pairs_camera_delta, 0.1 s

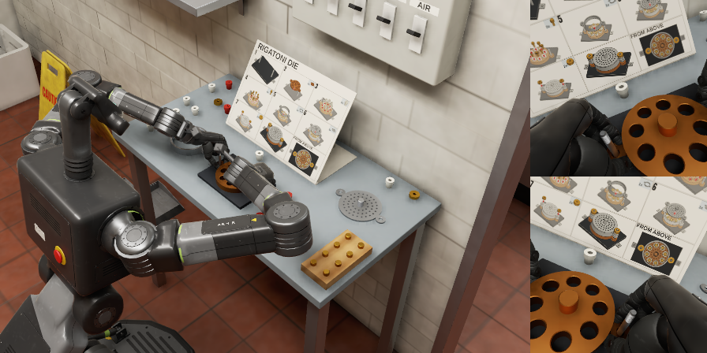R -39 29 1786, -21 51 83, 73 -49 49, 7, tips 16 31 124, 15 61 127, 7 45 63, -10 43 56, -22 42 51. L -136 -37 1860, 28 85 45, -72 49 -48, 5, tips 15 -34 125, 15 -64 126, 7 -45 63, -10 -43 56, -22 -41 51. Base. Camera 1245, 0 -74 -67

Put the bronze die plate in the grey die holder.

R: position x=+1 y=+1 z=-1 rotation rx=+0.0 ry=-0.1 rz=+0.0 grip=-7 thumb thumb_x=+0 thumb_y=+11 thumb_z=-4 index index_x=+3 index_y=-13 index_z=-6 middle middle_x=+0 middle_y=+0 middle_z=+0 ring ring_x=+0 ring_y=+0 ring_z=+0 little little_x=+1 little_y=-1 little_z=+1 | L: position x=+0 y=+0 z=+1 rotation rx=+0.1 ry=-0.1 rz=-0.1 grip=-5 thumb thumb_x=+2 thumb_y=-12 thumb_z=-4 index index_x=+2 index_y=+13 index_z=-5 middle middle_x=+0 middle_y=+0 middle_z=+0 ring ring_x=+0 ring_y=+0 ring_z=+0 little little_x=+1 little_y=+1 little_z=+1 | base forward=+0 left=+0 turn_left=+0.0
